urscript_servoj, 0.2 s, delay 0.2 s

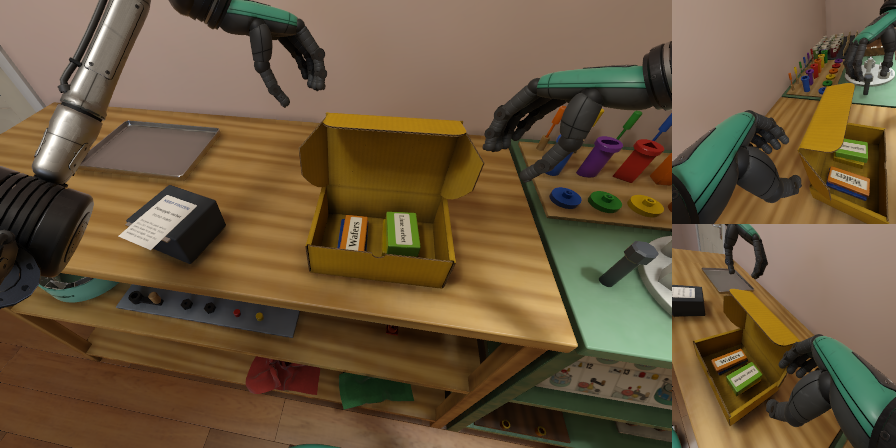R joints 70 65 -50 112 97 -64 15, 478 -157 1101, -11 33 -94, 83 54 10, 47, tips 15 16 124, 21 78 126, 4 77 126, -13 78 122, -28 80 109. L joints 68 31 -27 76 86 -89 -10, 574 140 1128, -19 -36 -91, -68 72 -14, 47, tips 15 -16 124, 21 -78 125, 4 -78 125, -12 -78 122, -27 -81 109. Torso joints 283. Base. Head 9 43. Camera 120 11 1337, 66 11 -74, 15 -99 -1
servoj([1.2169, 1.1420, -0.8684, 1.9603, 1.6843, -1.1206, 0.2582]) # right
rq_move(131) # right
set_thumb([0.015, 0.016, 0.124]) # right
set_index([0.021, 0.078, 0.126]) # right
set_middle([0.004, 0.077, 0.126]) # right
set_ring([-0.013, 0.078, 0.122]) # right
set_little([-0.028, 0.080, 0.109]) # right
servoj([1.1891, 0.5461, -0.4719, 1.3299, 1.4992, -1.5550, -0.1805]) # left
rq_move(130) # left
set_thumb([0.015, -0.016, 0.124]) # left
set_index([0.021, -0.078, 0.125]) # left
set_middle([0.004, -0.078, 0.125]) # left
set_ring([-0.012, -0.078, 0.122]) # left
set_little([-0.027, -0.081, 0.109]) # left
set_torso([0.283])
set_base([0.000, 0.000, 0.0000])
set_head([0.1557, 0.7506])

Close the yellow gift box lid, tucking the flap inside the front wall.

servoj([1.3338, 0.7971, -0.8697, 1.4083, 1.8017, -1.3152, -0.1684]) # right
rq_move(132) # right
set_index([0.021, 0.077, 0.126]) # right
servoj([1.1829, 0.5503, -0.4712, 1.3414, 1.4908, -1.5474, -0.1746]) # left
rq_move(131) # left
set_middle([0.003, -0.078, 0.125]) # left
